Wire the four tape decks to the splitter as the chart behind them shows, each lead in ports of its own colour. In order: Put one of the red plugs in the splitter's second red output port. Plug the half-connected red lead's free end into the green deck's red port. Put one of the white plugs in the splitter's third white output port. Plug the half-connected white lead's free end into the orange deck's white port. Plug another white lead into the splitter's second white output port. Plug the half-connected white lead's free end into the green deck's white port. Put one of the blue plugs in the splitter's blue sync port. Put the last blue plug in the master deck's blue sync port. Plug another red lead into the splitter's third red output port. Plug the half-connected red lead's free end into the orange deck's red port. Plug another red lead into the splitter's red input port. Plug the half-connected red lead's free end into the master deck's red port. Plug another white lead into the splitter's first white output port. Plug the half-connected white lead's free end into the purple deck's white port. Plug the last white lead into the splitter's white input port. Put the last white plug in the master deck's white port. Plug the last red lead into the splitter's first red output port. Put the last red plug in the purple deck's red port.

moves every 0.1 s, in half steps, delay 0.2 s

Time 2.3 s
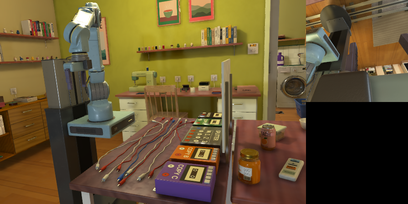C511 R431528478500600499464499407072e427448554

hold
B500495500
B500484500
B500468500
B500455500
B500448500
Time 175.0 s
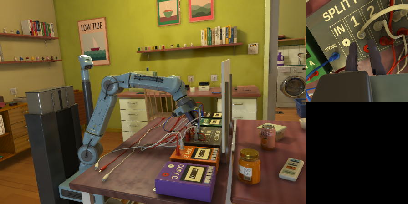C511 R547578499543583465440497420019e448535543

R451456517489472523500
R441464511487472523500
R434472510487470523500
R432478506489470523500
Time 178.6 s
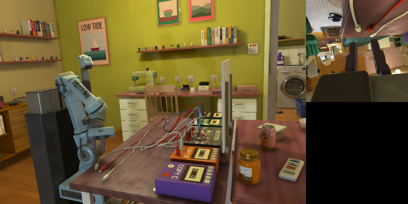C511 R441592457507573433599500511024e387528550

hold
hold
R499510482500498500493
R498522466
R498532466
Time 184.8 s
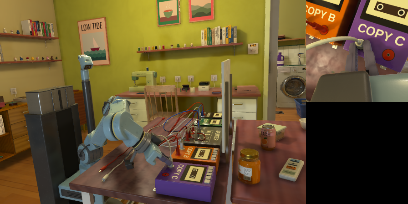C511 R512588423573567512516500401012e459558496

R502494498
R502494498498500500500
hold
hold
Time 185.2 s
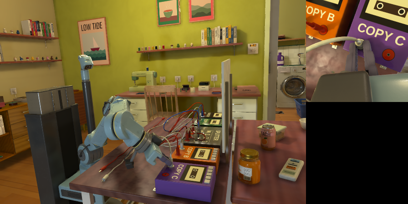C511 R512588423572569512516501401011e459558496

R500494498500500496510
R500494498500500496508
hold
R500496498498502500500
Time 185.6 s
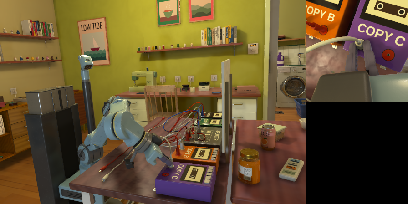C511 R512588423572568513516501401015e459558496

R498496500
R496496504
R492488504500500498504
R488474501
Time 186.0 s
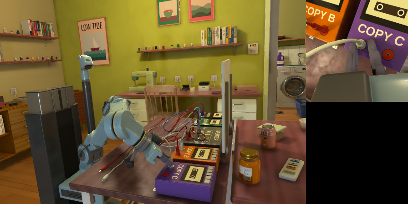C511 R512588423572568512516500401019e459558496

R478456495496498502500
R472442494490494509500
R470440496487490515500
R472450498483488521500
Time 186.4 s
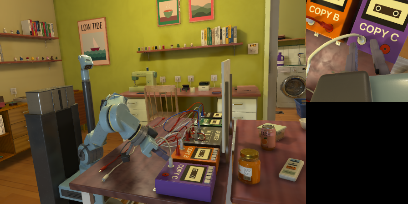C511 R509582423572569511516499401023e456556496

R472458500479486525500
R470462500477486525500
R468462502477484525500
R464466506477484525500
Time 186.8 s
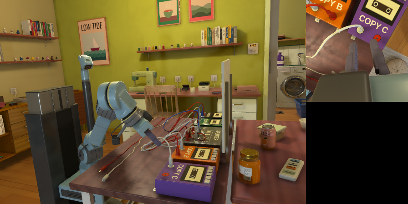C511 R502570423558581507527489404023e452555494

R461470510477484525500
R459474514477484523500e501482526
R459480516477484523500
R457486518477484525500
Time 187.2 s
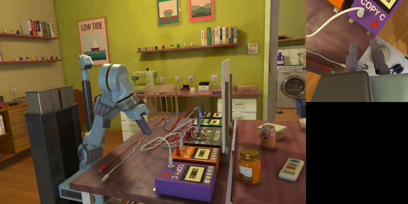C511 R493563424542591497540479411023e449554494

R453490519477486525500
R453498519477486525500
R455506521475484527500
R457514520477484527500
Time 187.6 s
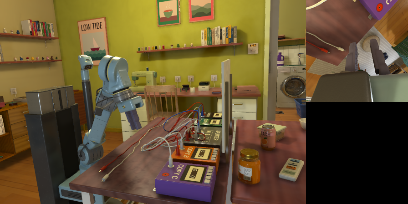C511 R485560427528595487553474419023e450547504

R457518520477484525500
R457522516477484525500
R461526516475484525500
R463530516475486525500e482476567
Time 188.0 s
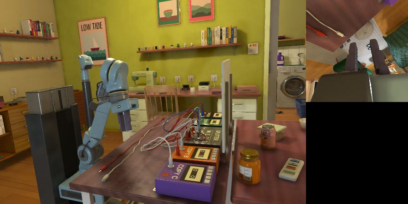C511 R475563432512596473567472431023e448540519

R465530516477486525500
R467532514477486525500
R467534512475486525500
R469536512475484525500
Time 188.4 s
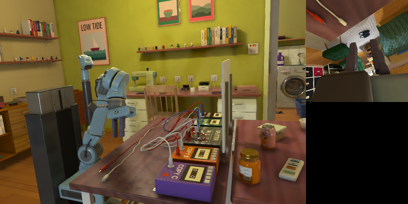C511 R467569435498590457579475443023e443534533

R470536510477484525500
R474538507477486525500
R478542503477486525500
R482544497477484525500
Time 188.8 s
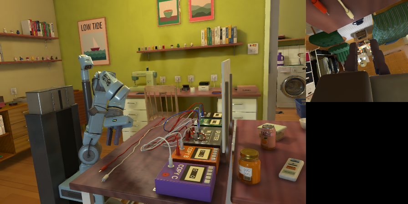C511 R459578437487579440589483458023e437531543

R488544493477486525500e552518529
R493544490477486523500e572528530
R497540490483488519500e567528520
R496532492491494511500e546520507
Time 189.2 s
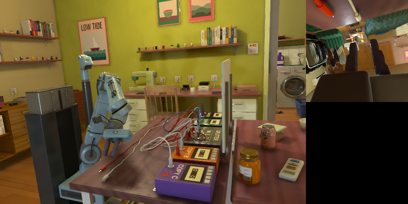C511 R456588436480564426595495470023e442532549

R498520494496498504500
hold
R500502500
hold
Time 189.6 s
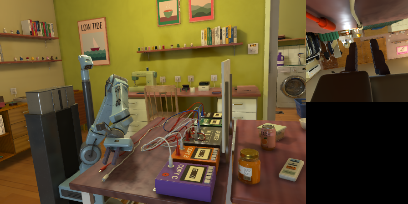C511 R456594435479558421597500475023e452537551

hold
R497510482500498500494
R494522464
R492532462
R493534474
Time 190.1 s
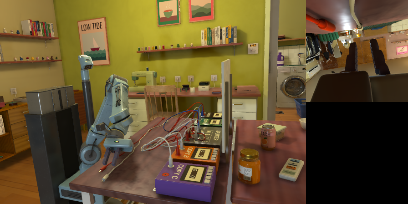C511 R456594435479558421597500475023e453537550

R495526486
R500518494500500500483
hold
R504504500
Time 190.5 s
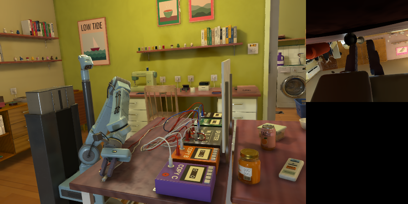C511 R454601428480558421597500475017e457540543

R504504500
hold
hold
R506484498
R512462499502500498500
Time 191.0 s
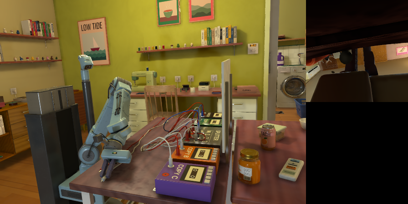C511 R454601427480557421597500475011e458540543

R517436513511508489500
R530422528519514481500
R543430554525516477500
R554450575527516478500e455482521
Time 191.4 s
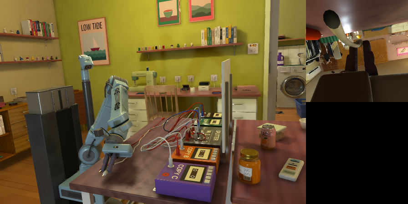C511 R457594428480561423596498473011e451536543

R557462585525516479500e469488524
R557466587525516477500e475490519
R555466589527518476500
R557468589527518476500
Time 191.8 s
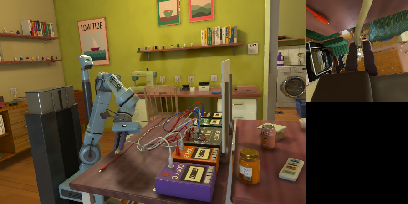C511 R467582443484577438591488461011e439531546

R559468587527518478500
R563468587527518476500
R569474580525516477500
R574476576525516477500e527510511
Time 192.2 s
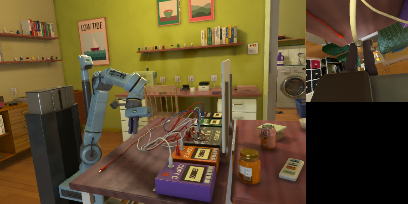C511 R479574462492589456582481447011e434530549

R582480572527518478500e543514512
R586484567527518478500e548516505
R589488559527518476500e550518501
R595490553527518476500e554522497
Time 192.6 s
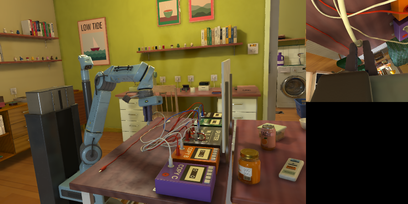C511 R495568479503596474572479433011e439531551

R601494547527518476500e560526493
R602498540525516475500e559530489
R604500538525516477500e557532487
R604500538527518476500e557532485
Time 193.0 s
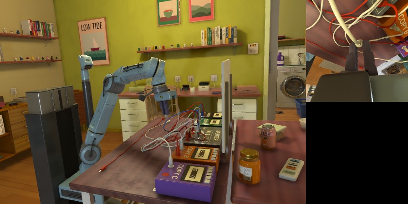C511 R515565490518598491559482421011e450536550

R606500536527518476500
R602504534525518475500
R588526531525518477500
R569550524523516479500
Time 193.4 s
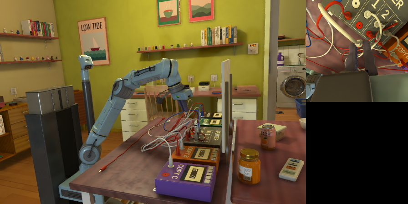C511 R535565498533594505548488413011e463543547

R541568512519514481500e510508528
R514572503515512485500
R500558500508508492500
R498538498
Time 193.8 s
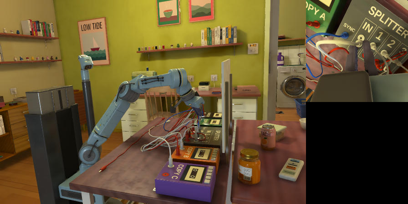C511 R553573505550585517536498407011e468547549

R498518498
R500508498
hold
hold
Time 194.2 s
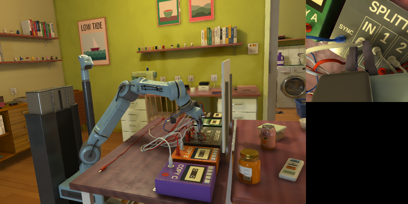C511 R553582505554582518533500405011e467546552

hold
hold
hold
hold
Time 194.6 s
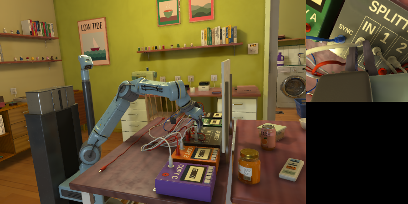C511 R553583505554582518533500405011e468546552

hold
hold
hold
hold
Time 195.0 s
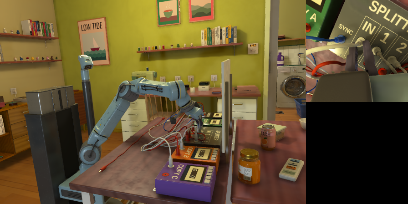C511 R553583505554582518533500405011e468546552

R500504500
R500510498
R500514500
R500516500
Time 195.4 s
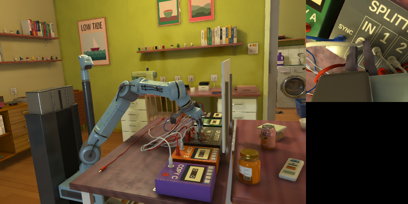C511 R553583505554582518533500405011e468546552

R500522500
R500530500502500502500
R500534500500500504500
R502534500500500506500
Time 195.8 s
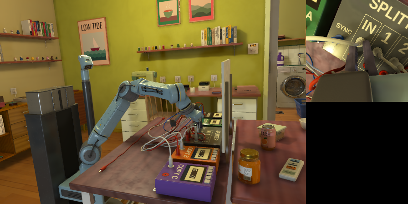C511 R553586505554582518533500405011e468547552

R502530500
R502528500
R502514500500500504500e508508504
R502500500500500500500e504504504
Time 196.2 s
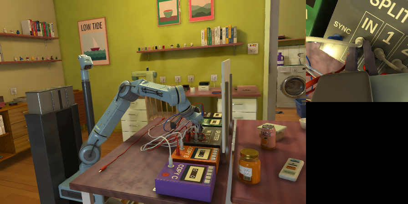C511 R553588505554582518533500405011e468547553

R502496500
hold
hold
hold
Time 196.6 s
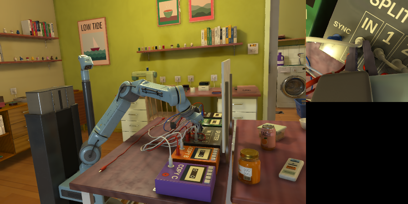C511 R553589504553583518533500405011e468547553

R502496500500500498510
R502496500500500498509
hold
hold
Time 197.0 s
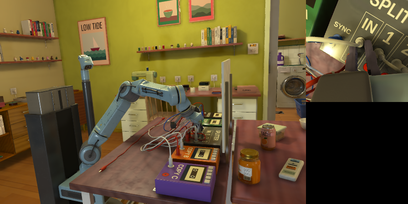C511 R553588505553583518533500405014e468547553

R498500500
R496498502
R490488503500500500504
R486472499
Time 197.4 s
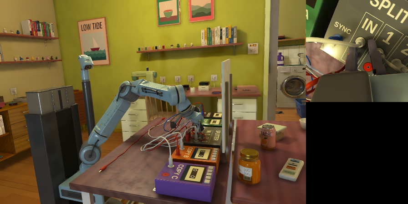C511 R553588505554582518533500405020e468547553

R480454493504504502500
R473440489508510506500
R469436492515516509500
R472442496519522513500
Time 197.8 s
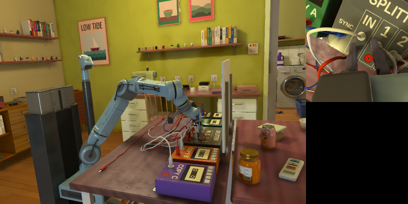C511 R550582504554582518531501405024e465545552

R472450500523524515500e497498490
R468456506523526515500
R463462514523526515500
R459468522523526515500
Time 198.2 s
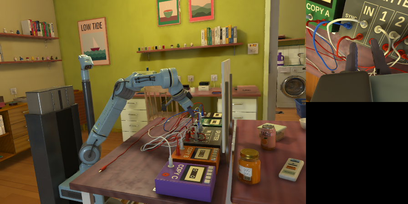C511 R542568503549584522514518403024e463543549

R459474524523526515500
R457478528523526515500
R458482532523526515500
R462484536523526515500e473488522
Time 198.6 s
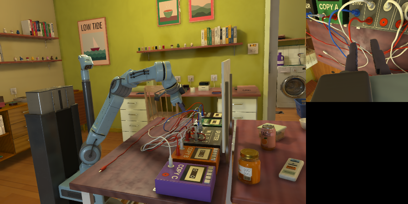C511 R533562508545585527491535407024e458540551

R468488542523526515500
R475490547523526515500
R479494551523526515500
R485498553521526517500
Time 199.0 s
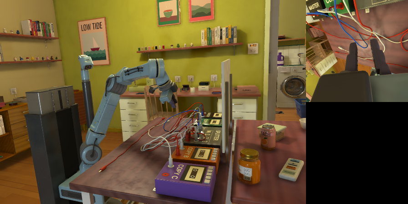C511 R526559516542584534469548418024e451537556

R491500553521524515500
R495502554523524515500e494502534
R497502554523526515500
R501506554523526515500
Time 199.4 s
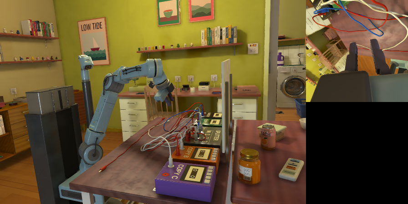C511 R523558527540583540449556435024e446535562

R501508554523526515500
R501510554523526515500
R501510554523526515500e505514548
R499512552523526515500e507518550
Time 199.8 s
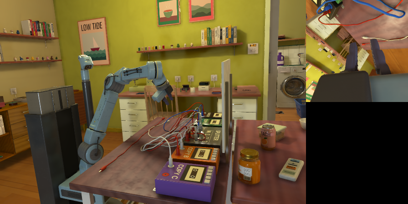C511 R523560539539580546431559457024e446536570

R497514552523526515500
R495516552523526515500
R493518552523526515500
R491520549521526513500
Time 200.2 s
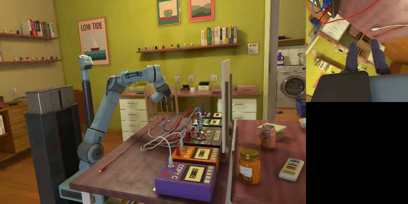C511 R522562551540575552419555483024e447540581

R489522547521526513500
R487524547523526515500
R484526545523526515500
R484528545523526515500
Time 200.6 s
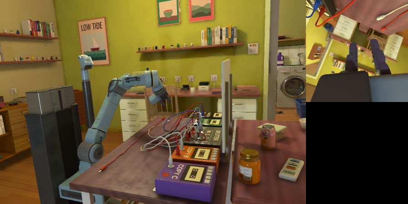C511 R520567562544571556412547508024e446545593

R482530545523526515500
R482530543523524515500
R484532541523526515500
R486536539523526515500
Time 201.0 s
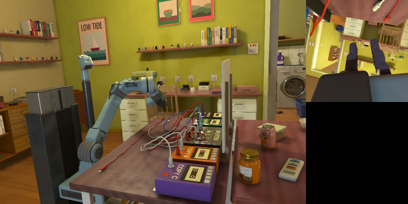C511 R517572570547567558412536530024e445552605

R488540537523526515500e493540546
R494546530523526515500
R499550522521526513500
R505552514521524513500e510540530
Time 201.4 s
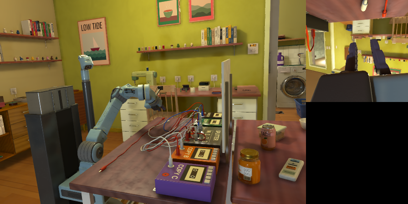C511 R514580579551562560417519552024e444561616

R506546508517520511500e507526518
R504536506510512507500e509522514
R504524504
hold
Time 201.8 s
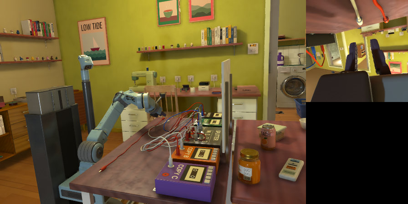C511 R515591583557558559427501568024e446570623

R500502500500500500500
hold
hold
R513510513500498500494
R524522527
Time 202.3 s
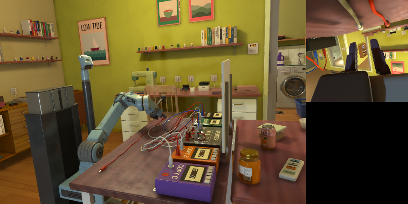C511 R515593583557557559428500569024e447572624

R524532529
R517532521
R511526511
R504518504500498500482
